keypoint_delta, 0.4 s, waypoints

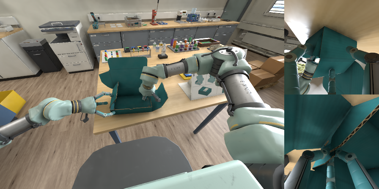R 25 465 434, -5 94 34, -99 0 -14, 0, tips 0 -10 145, 2 4 145, -7 1 145. L -189 433 347, 68 50 53, -73 53 43, 88, tips 0 49 147, 53 -30 146, -42 -22 146. Base. Head -11 46. Camera 512, 0 72 70, 100 0 0

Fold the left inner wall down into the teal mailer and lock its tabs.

R501503500517500502480500496t500519489i479484481m526489481 L511485511527497460454557506t500485498i471516497m525512495 B500499500
